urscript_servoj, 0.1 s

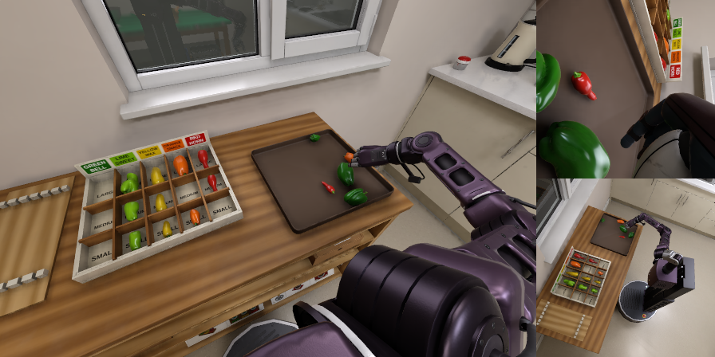R joints 137 117 -133 79 113 -58 -113, 344 -569 95, 49 -31 -81, 54 84 0, 23, tips 12 15 105, 13 65 106, 5 36 62, -8 33 56, -18 33 50. Torso joints 684. Base. Head -34 49. Camera 114 -48 582, 54 -37 -75, -56 -83 0
servoj([2.3963, 2.0394, -2.3287, 1.3799, 1.9788, -1.0122, -1.9728])
rq_move(181)
set_thumb([0.012, 0.015, 0.105])
set_index([0.013, 0.065, 0.106])
set_middle([0.005, 0.036, 0.062])
set_ring([-0.008, 0.033, 0.056])
set_little([-0.018, 0.033, 0.050])
set_torso([0.684])
set_base([0.000, 0.000, 0.0000])
set_head([-0.6003, 0.8512])

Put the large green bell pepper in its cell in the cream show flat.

servoj([2.4545, 2.0312, -2.3861, 1.3508, 1.9757, -1.0127, -1.9898])
rq_move(104)
set_thumb([0.012, -0.002, 0.104])
set_index([0.013, 0.080, 0.106])
set_middle([0.005, 0.036, 0.061])
set_ring([-0.008, 0.033, 0.055])
set_base([0.000, 0.000, -0.0004])
